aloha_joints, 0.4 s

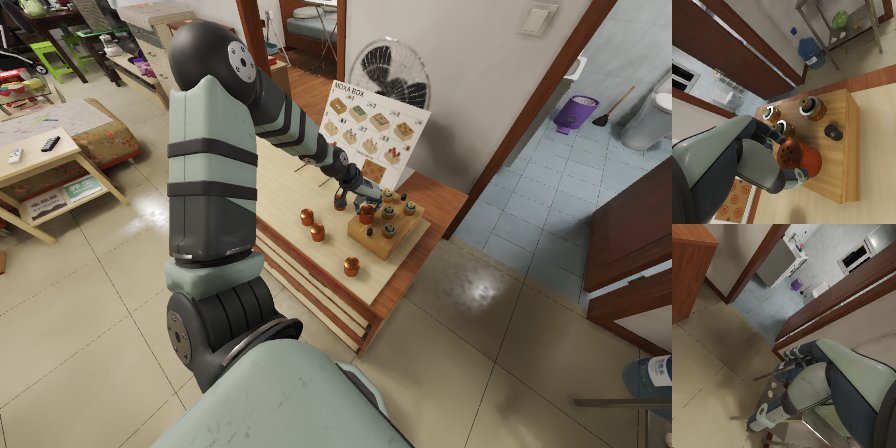R joints 157 1 -82 118 -66 -21 -30, 345 -460 288, 1 0 -100, 100 -4 1, 81, tips 13 -10 103, 18 89 104, 3 90 105, -11 90 102. L joints 147 30 -11 111 -16 -12 -61, 494 283 118, 1 0 -100, -79 62 -1, 24, tips 13 -14 104, 12 -63 105, 5 -37 53, -8 -35 47. Torso joints 710. Base. Head 43 52. Camera 108 51 616, 45 42 -79, 68 -73 0
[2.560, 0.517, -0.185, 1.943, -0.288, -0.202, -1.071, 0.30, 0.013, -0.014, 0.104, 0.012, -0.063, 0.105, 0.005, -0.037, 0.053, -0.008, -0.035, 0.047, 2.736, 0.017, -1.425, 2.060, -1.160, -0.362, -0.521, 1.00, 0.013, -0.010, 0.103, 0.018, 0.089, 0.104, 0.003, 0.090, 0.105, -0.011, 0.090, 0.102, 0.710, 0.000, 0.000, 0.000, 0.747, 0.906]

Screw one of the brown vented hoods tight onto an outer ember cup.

[2.316, 0.511, -0.133, 1.518, -0.576, -0.882, -1.555, 0.11, 0.014, -0.039, 0.097, 0.016, -0.037, 0.097, 0.005, -0.037, 0.053, -0.008, -0.036, 0.046, 2.736, 0.016, -1.425, 2.061, -1.159, -0.362, -0.521, 1.00, 0.013, -0.010, 0.103, 0.018, 0.089, 0.104, 0.003, 0.090, 0.105, -0.011, 0.090, 0.102, 0.710, 0.000, 0.000, 0.000, 0.747, 0.906]
